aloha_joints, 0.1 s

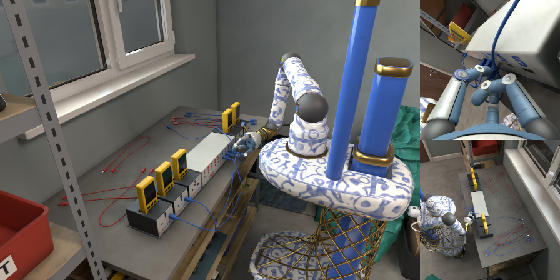R joints 63 69 11 118 62 68 -14, 386 -42 813, 50 85 -17, 10 -25 -96, 12, tips 0 -5 143, -18 -10 95, -5 16 146. Torso joints 529. Base. Camera -91 1056 1501, 43 -77 -47, -88 -46 -4
[1.093, 1.204, 0.183, 2.066, 1.089, 1.194, -0.240, 0.09, 0.000, -0.005, 0.143, -0.018, -0.010, 0.095, -0.005, 0.016, 0.146, 0.529, 0.000, 0.000, 0.000]

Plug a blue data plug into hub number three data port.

[1.092, 1.207, 0.190, 2.062, 1.095, 1.186, -0.256, 0.08, 0.000, 0.013, 0.130, -0.018, -0.010, 0.095, 0.004, -0.008, 0.137, 0.529, 0.000, 0.000, 0.000]
